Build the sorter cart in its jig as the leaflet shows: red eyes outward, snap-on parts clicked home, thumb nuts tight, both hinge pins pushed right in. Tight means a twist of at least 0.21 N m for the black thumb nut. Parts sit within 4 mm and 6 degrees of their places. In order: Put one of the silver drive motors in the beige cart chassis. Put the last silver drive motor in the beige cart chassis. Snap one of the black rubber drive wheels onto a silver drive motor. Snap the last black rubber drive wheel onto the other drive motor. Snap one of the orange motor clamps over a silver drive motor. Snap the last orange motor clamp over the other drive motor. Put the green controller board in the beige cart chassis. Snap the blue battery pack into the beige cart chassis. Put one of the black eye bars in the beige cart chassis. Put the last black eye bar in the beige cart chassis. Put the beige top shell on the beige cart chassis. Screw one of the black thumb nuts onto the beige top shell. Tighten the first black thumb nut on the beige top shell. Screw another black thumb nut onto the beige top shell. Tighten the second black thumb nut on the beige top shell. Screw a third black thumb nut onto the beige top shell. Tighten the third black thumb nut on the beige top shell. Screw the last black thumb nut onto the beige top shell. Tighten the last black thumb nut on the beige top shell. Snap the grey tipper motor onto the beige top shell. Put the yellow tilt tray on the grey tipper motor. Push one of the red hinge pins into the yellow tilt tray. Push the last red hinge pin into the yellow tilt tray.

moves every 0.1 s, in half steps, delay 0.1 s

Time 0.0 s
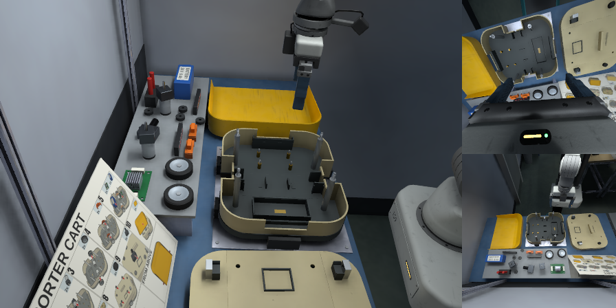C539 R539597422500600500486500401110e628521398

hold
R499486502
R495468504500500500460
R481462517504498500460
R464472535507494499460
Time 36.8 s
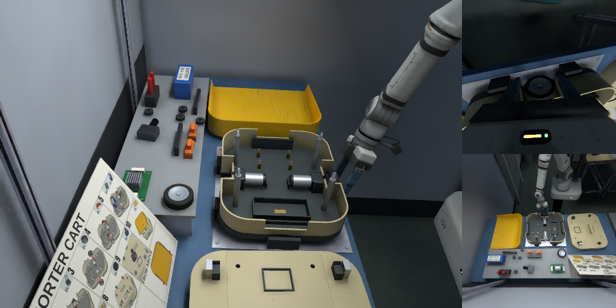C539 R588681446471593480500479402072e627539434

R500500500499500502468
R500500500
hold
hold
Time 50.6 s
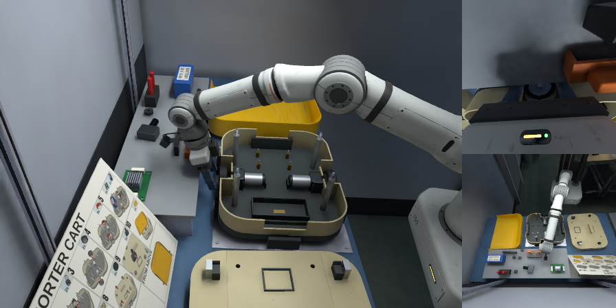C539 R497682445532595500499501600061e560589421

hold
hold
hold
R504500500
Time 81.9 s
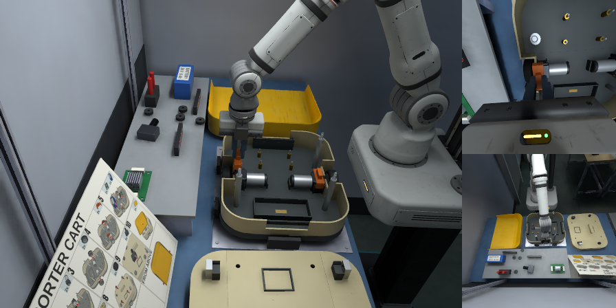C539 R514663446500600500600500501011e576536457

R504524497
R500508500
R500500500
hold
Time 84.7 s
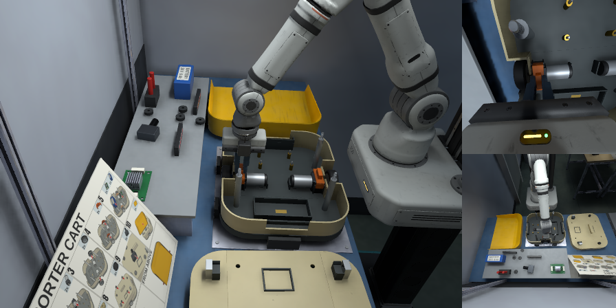C539 R516673445500600499600500500011e571540455

hold
R500508500
R500518500
R500524500
R500526500
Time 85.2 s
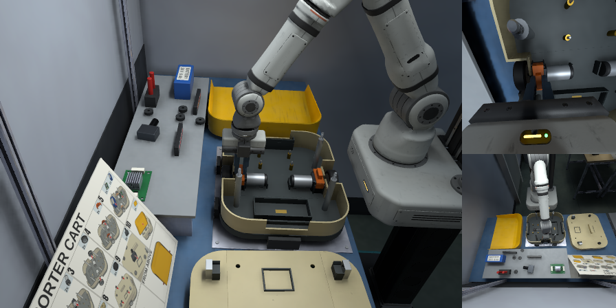C539 R515674445500600499600500500011e570540455

hold
hold
R500516500
R500508500
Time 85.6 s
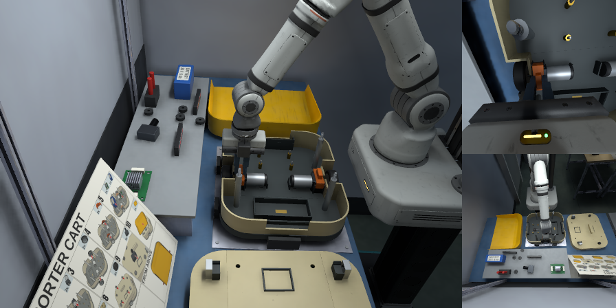C539 R515674445500600499600500500011e569541455

R500502500
R500496500
hold
hold
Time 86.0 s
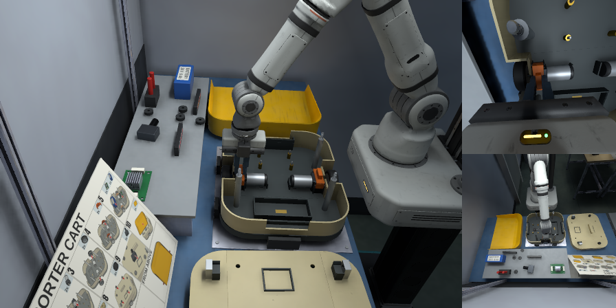C539 R515674445500600499600500500011e570540455

R500496500501500498514
hold
hold
hold
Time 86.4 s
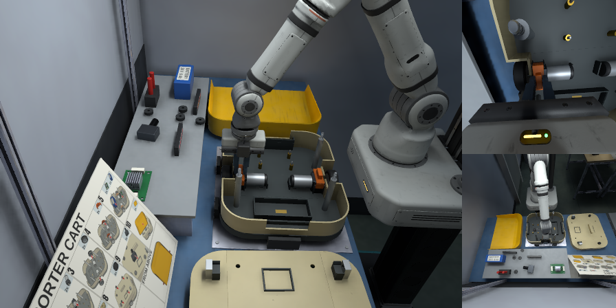C539 R515674445500600499600500500018e570540455

hold
hold
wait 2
R500482500
R497464498500500500532
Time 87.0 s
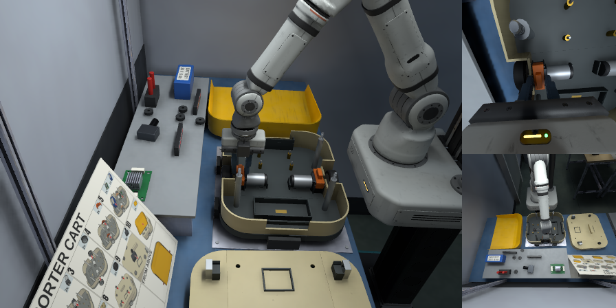C539 R515674445501600499600499500025e570540455

R474454493
R448458482
R416464474
R399468467
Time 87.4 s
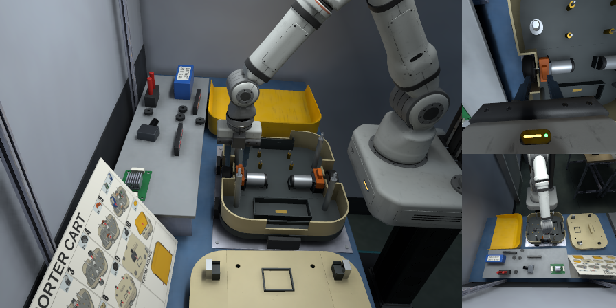C539 R510666444501600499600499500038e572539455

R390472464
R388476463
R385478463501500503500
R385480463
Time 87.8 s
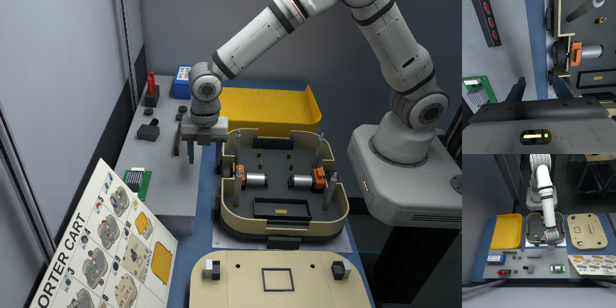C539 R488660436501600499600499501057e562547452

R385482463
R387486464
R391492465
R401498468
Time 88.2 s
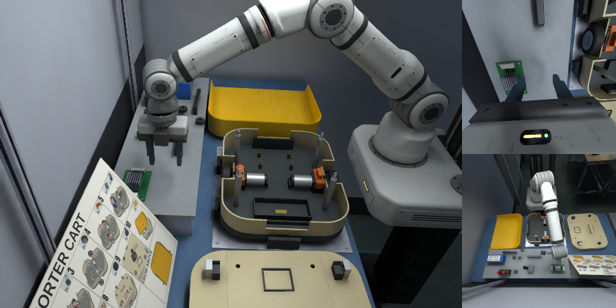C539 R464656429501600500600499501057e548563447

R427508475
R453516485
R479512493
hold
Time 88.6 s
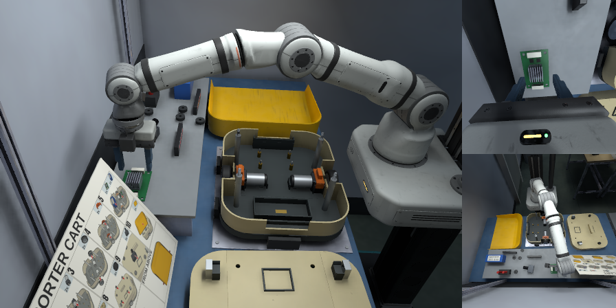C539 R448657424501600500600499501057e538584444

R500500500
hold
R500502500
R498514499
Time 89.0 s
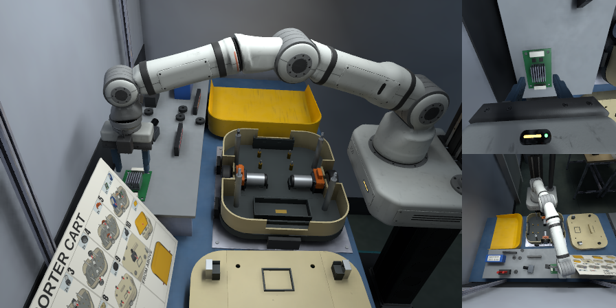C539 R447658424500600500600500501057e537585444

R498528499
R500538500
R499538502
R499534502
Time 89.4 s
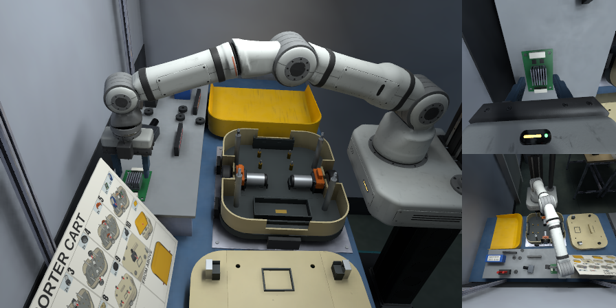C539 R447663423500600500600500501057e536588444

R500530500
R500518500
hold
hold
